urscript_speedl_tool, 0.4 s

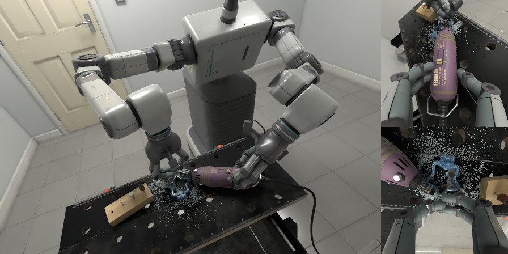R -125 445 342, -2 100 0, -87 -2 -49, 0, tips 0 -6 129, 12 3 130, -12 3 130. L 51 431 307, -72 68 -16, 18 40 90, 42, tips 0 30 145, 12 -28 146, -12 -30 146. Camera 466, -10 63 77, 99 16 0

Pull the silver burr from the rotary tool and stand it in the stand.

speedl(in_tool([0.004, -0.004, 0.000, 0.00, 0.00, 0.00]), a=5) # right
rq_move(255) # right
set_thumb([0.000, 0.000, 0.000]) # right
set_index([0.000, 0.000, 0.000]) # right
set_middle([0.000, 0.000, 0.000]) # right
speedl(in_tool([0.000, 0.000, 0.000, 0.00, 0.00, 0.00]), a=5) # left
rq_move(200) # left
set_thumb([0.000, 0.000, 0.000]) # left
set_index([0.000, 0.000, 0.000]) # left
set_middle([0.000, 0.000, 0.000]) # left
